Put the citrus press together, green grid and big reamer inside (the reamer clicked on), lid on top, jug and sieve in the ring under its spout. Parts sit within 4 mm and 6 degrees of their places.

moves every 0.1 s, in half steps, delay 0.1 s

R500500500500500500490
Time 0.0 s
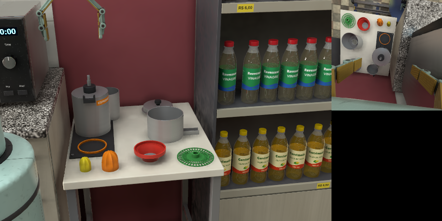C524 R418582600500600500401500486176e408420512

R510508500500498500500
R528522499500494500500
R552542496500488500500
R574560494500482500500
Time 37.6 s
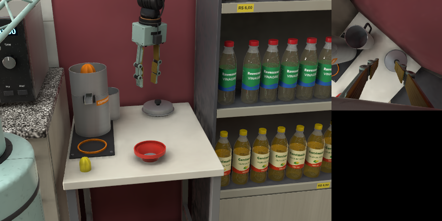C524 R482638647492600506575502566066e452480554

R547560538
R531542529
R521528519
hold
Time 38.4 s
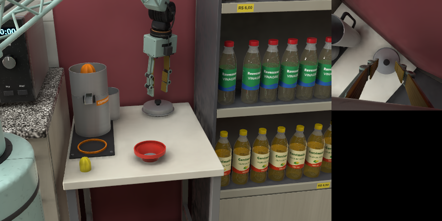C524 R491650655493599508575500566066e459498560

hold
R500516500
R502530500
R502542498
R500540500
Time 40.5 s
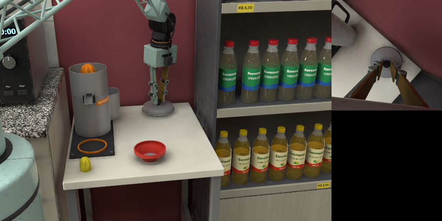C524 R491660655493599508575500566028e460504562

R496458494500502500500
R485432482500506500500
R473416473498510500500
R463404463498512502500
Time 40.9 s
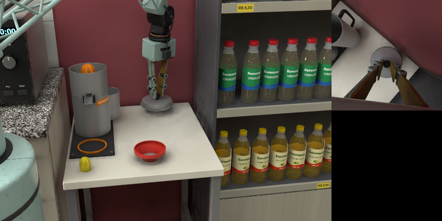C524 R489648652494599510578498563028e457491558

R459402459496512502500
R459404457496514502500
R457402459496516502500
R457402461496516502500
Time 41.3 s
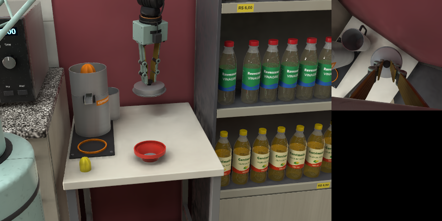C524 R481631644495599511583498555028e452475551

R459402463494516502500
R459402465494518502500
R457400467496518502500
R455400469496516502500
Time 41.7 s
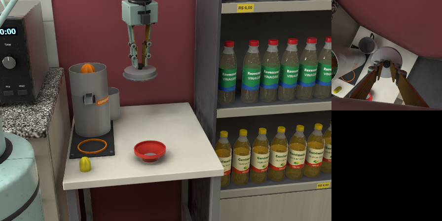C524 R473611637496599511590498544028e444456541

R453404472496516502500
R445410468496518502500
R435418464496518502500
R423434457496516502500
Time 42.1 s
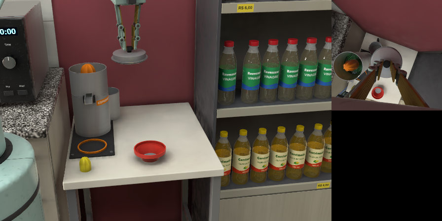C524 R462592630497599512594499533028e436441531

R416450451496514502500
R410470443496512502500
R410484437496512502500
R412500435496510502500
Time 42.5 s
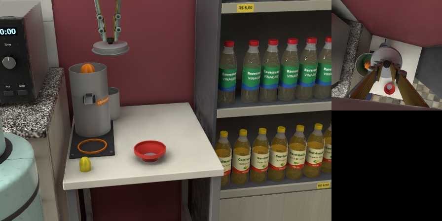C524 R443582618499599512598499522028e422426517

R416508437
R430518446496502502500
R447524460
R471528477
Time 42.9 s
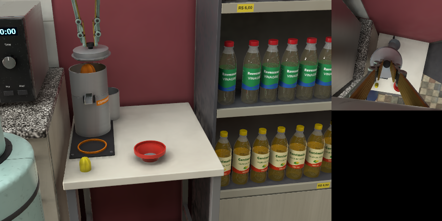C524 R428586607499599511598498519028e414421512

R490526490
R500516498
hold
hold
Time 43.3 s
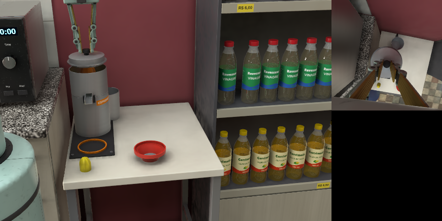C524 R427589605498599510598500519028e414422514

hold
hold
R500510502
R500520502
R500528502
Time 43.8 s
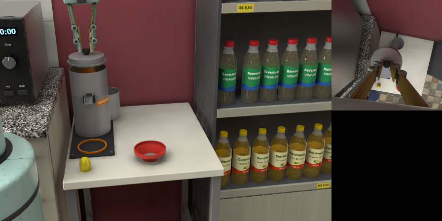C524 R427590605498599510598500519028e414422514

R500524500
R500522500
R500518500
hold
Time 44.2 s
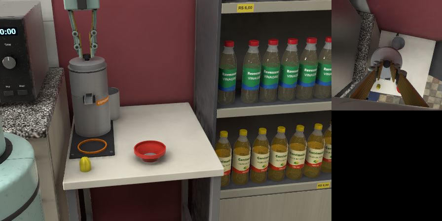C524 R427596606498599510598500519028e415425518

R500502500
R500502500
hold
R500502500500500500518
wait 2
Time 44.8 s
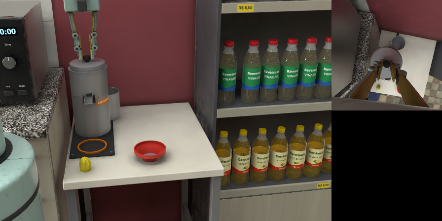C524 R427596606498599510598500519030e415425518

hold
hold
R500500500
hold
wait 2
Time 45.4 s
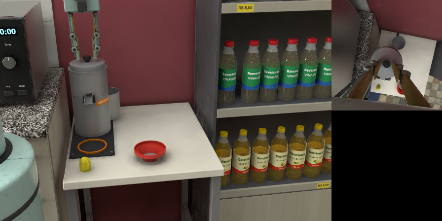C524 R427596606498599510598500519046e415425518

R500482500500500500540
R500464504500500500540
R499452524500500500540
R500460550500500500540
R499482580500500500540
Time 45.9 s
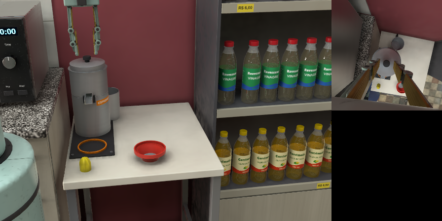C524 R427590607498599511598500519062e414423516

R501506596500500500534
R503540602
R505562594
R511580578
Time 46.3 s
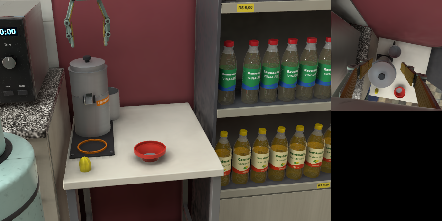C524 R427590625498600509598500519110e414432526

R516592564
R527600543
R535602529504500500500
R538604513500500498500
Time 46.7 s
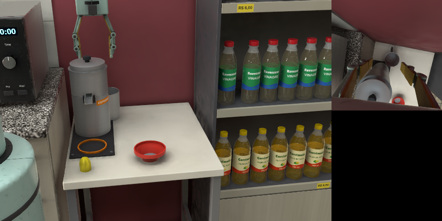C524 R430608638498600508598500519110e417448542

R538604505494500498500
R526594497490500496500
R518580497490500496500
R506556498
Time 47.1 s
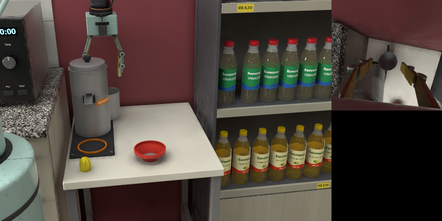C524 R437628640498600503598501519110e423463553

R504538500
R500518500502500498500
R500506498
R500502498500500498500
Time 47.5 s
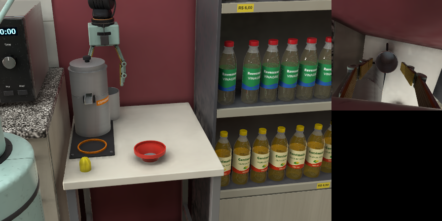C524 R438637640500600500598500519110e423470557

R500498500
hold
R500500500
R500504500
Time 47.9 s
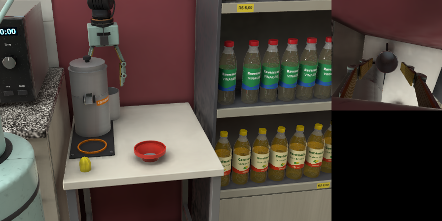C524 R438636640500600500598500519110e423469557

R500518500
R500534500
R500548500
R500550500
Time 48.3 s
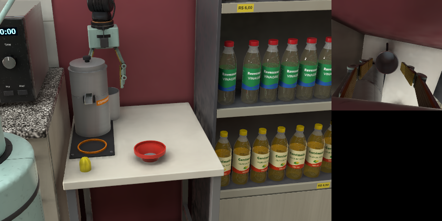C524 R438640640500600500598500519110e423472558

R500542500
R500530500
R500514500
hold
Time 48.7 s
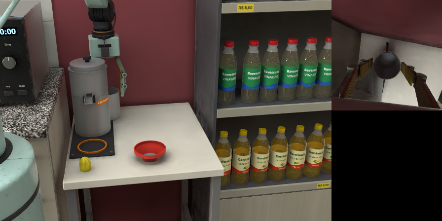C524 R438649640500600500598500519110e424478561

hold
hold
R500500500500500500460
R500500500500500500460
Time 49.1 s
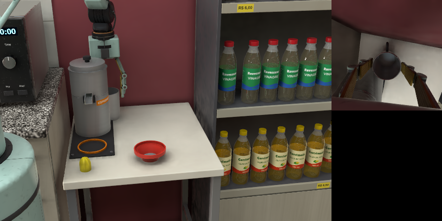C524 R438649640500600500598500519110e424478561

R500500500500500500460
R500500500500500500460
R500496500500500500490
R504484502500496500490
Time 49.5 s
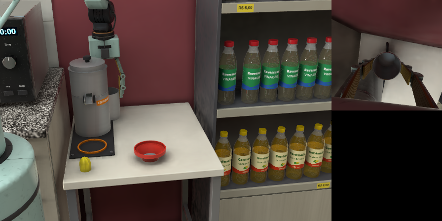C524 R438649640500600500598500519097e424478561

R512468504500488500490
R538454509500470500500
R564450510500454500500
R584454501500440502500
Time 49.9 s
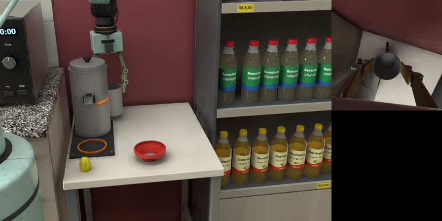C524 R445641641501600500592499538097e427474559

R588462489500434502500
R583466473500432500500
R573468460500430498500
R558472448500430498500
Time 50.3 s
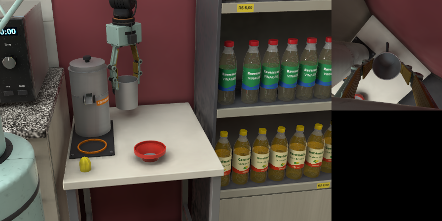C524 R460635638499600500568501573097e436471555

R548476438500430498500
R538478433498430498500
R532480429498430498500
R522484429496430498500
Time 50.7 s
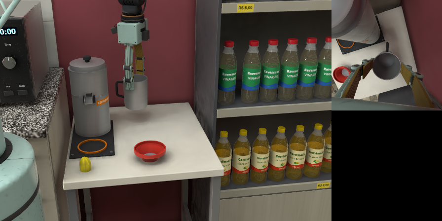C524 R470630625500600502523498597097e442462547

R516486427496430500500
R510488428496430500500
R505490424496430500500
R499492424496430498500
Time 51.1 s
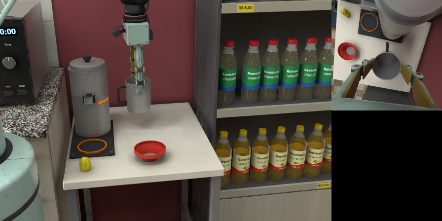C524 R473628610500600502472498596097e445454539

R496492424496432500500
R489496422496432500500
R485498420496430500500
R481500417498430500500
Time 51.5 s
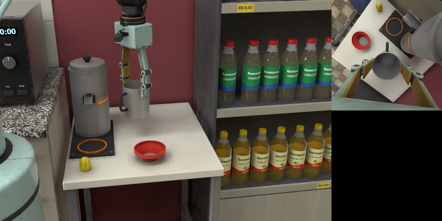C524 R471627592501600502425499566097e445444530

R475504415496430500500
R467510413496430500500
R459516411496432500500
R447526414496438500500
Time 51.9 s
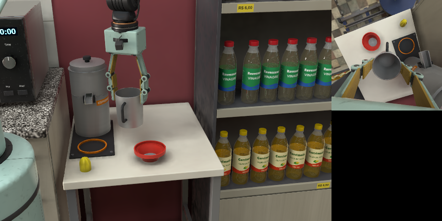C524 R466629576501600502404500527097e444439526

R437536424496448502500
R436546450494470502500
R441546472
R458536491
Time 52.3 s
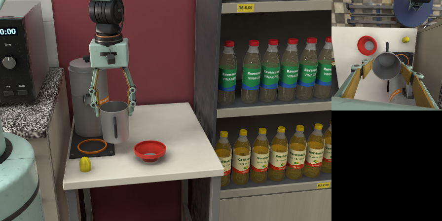C524 R452638562501600501400501497097e439440529

R472524499
R488510500500500502500
R496504500
hold
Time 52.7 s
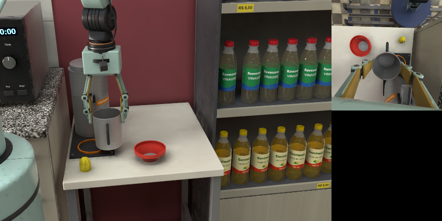C524 R448641562500600500400500497097e438443532

hold
hold
R482498509
R462498515
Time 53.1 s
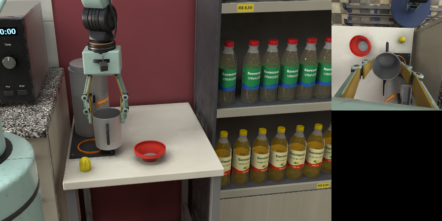C524 R448641563500600500400500497097e437443532

R447498520
R443500520
R445504520
R451510518
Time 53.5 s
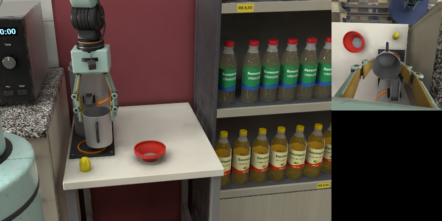C524 R436641567501600500400501497097e428443535

R468518513
R484526507
R496528502
R500522500
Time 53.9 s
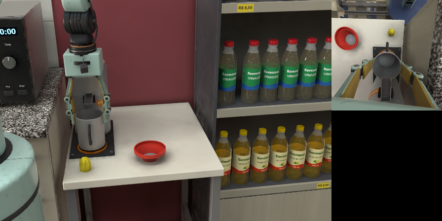C524 R432646569500600500400500496097e425446539

R502510500
hold
hold
R500504500500500500516
hold
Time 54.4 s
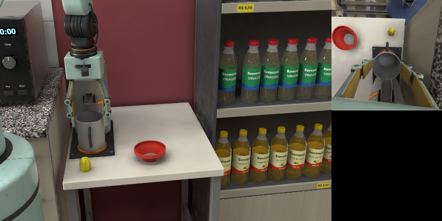C524 R432647569500600500400500497097e426448541

hold
hold
hold
hold
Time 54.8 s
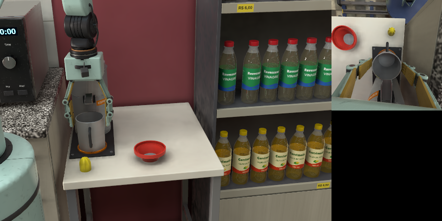C524 R432648569500600500400500497114e426449541

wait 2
R500480500500500500523
R500460498
R502444498
R510444496
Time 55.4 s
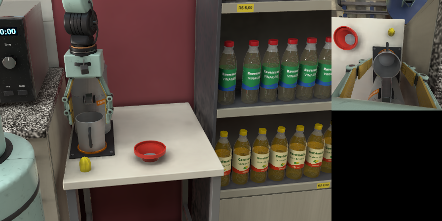C524 R432642568500600500400500497127e425443536

R534452485500502500500
R561460470500504500500
R585474461498506500500
R599486457498508500500
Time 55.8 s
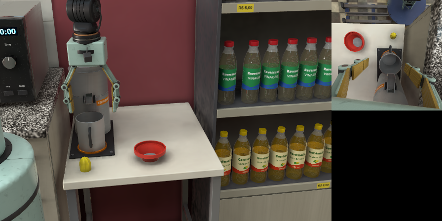C524 R441633564500600501400500498137e432436527

R605502459498508500500
R607516462498508498500
R603534471498508498500
R599552479498508496500
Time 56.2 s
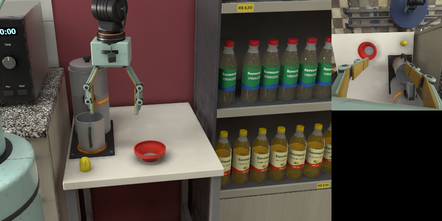C524 R459633557499600501400499503137e445437522

R593566483498508496500
R586572487500506496500
R570570490
R550564490500502496500
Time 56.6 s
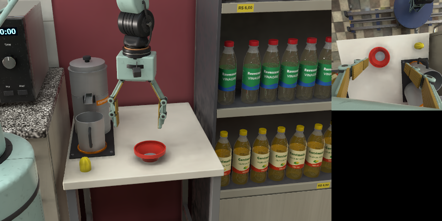C524 R478645553498600500400498508137e462447525

R528550493
R512536496
R502518500
hold
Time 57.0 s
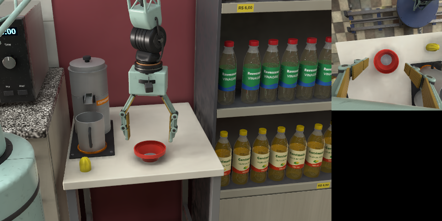C524 R485656552499600500400499509137e471457528

R500502500
hold
hold
hold
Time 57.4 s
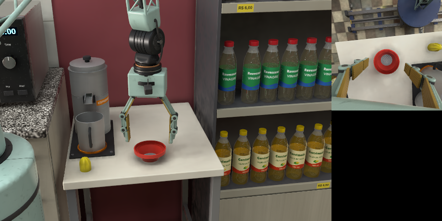C524 R485657552500600500400500509137e470457529

R500514500
R502528502
R502540502
R502538500
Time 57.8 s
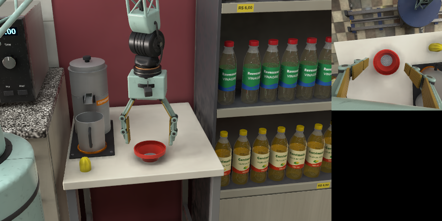C524 R486661552500600500400500509137e472462531

R500532498
R500522500
R500510500
hold
